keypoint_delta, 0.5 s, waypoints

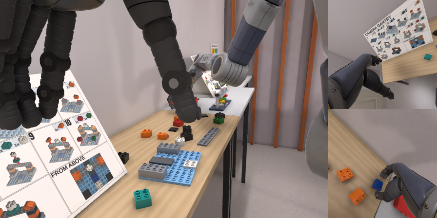R 61 258 1007, 0 100 0, -95 0 31, 49, tips 15 15 124, 23 79 126, 6 78 125, -10 40 66, -22 39 59. L -43 37 154, 0 100 0, 98 0 -20, 96, tips 15 12 123, 21 -106 124, 4 -106 125, -13 -107 122, -28 -104 102. Base. Camera 296, -1 26 97, 100 5 0

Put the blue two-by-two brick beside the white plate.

R500516500496500502505500498t500502500i500497500m500498500r500501500l500500500 L500500500500500501500500501 B500500500
